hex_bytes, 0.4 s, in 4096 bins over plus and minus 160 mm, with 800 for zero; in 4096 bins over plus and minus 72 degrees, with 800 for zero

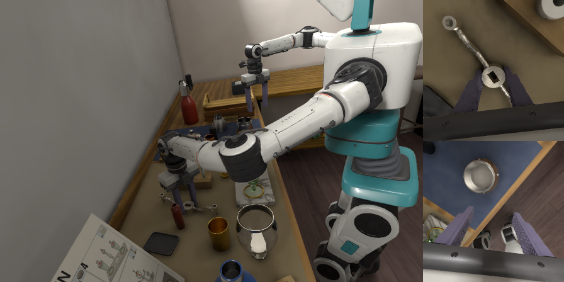R 152 453 1124, 0 100 0, 89 1 45, 78. L -182 597 654, 0 100 0, 77 0 64, 43. Base. Camera 1430, -8 47 88, 99 16 0

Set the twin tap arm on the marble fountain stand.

8008008008008008006337FE7FC42C8008008FDBE6800800800
